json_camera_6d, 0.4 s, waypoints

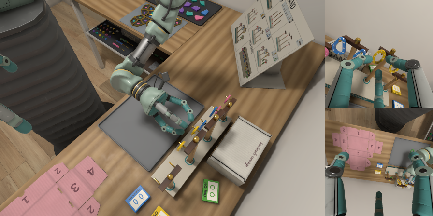R -281 -7 312, 3 51 86, 87 -44 23, 142, tips 0 -82 147, 71 41 147, -71 41 147. L 62 46 553, 77 59 -24, -24 -8 -97, 36, tips 0 26 146, 23 -13 147, -22 -13 146. Base. Camera 690, -3 -52 -86
{"right": {"position": [-0.281, -0.007, 0.312], "rotation": [-0.499, -0.735, 0.460, 0.866, -0.441, 0.234], "gripper": 0.142, "thumb": [0.000, -0.082, 0.147], "index": [0.071, 0.041, 0.147], "middle": [-0.071, 0.041, 0.147]}, "left": {"position": [0.062, 0.046, 0.553], "rotation": [0.595, -0.800, -0.077, -0.238, -0.084, -0.968], "gripper": 0.036, "thumb": [0.000, 0.026, 0.146], "index": [0.023, -0.013, 0.147], "middle": [-0.022, -0.013, 0.146]}, "base": [0.000, 0.000, 0.000]}

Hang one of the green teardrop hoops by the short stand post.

{"right": {"position": [-0.282, -0.007, 0.312], "rotation": [-0.499, -0.735, 0.459, 0.866, -0.441, 0.234], "gripper": 0.142, "thumb": [0.000, -0.082, 0.147], "index": [0.071, 0.041, 0.147], "middle": [-0.071, 0.041, 0.147]}, "left": {"position": [0.037, 0.033, 0.593], "rotation": [0.565, -0.790, 0.237, 0.260, -0.102, -0.960], "gripper": 0.036, "thumb": [0.000, 0.027, 0.146], "index": [0.023, -0.013, 0.147], "middle": [-0.022, -0.013, 0.146]}, "base": [0.000, 0.000, 0.000]}
